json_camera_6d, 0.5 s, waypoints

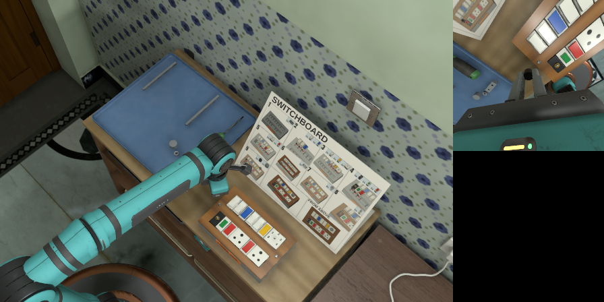R -30 111 1521, -1 47 88, 23 86 -45, 17. Camera 1500, 0 -47 -88
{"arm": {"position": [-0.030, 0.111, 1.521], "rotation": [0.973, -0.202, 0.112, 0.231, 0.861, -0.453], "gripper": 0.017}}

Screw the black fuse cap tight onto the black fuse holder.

{"arm": {"position": [-0.025, 0.180, 1.500], "rotation": [0.936, -0.310, 0.168, 0.352, 0.824, -0.444], "gripper": 0.000}}
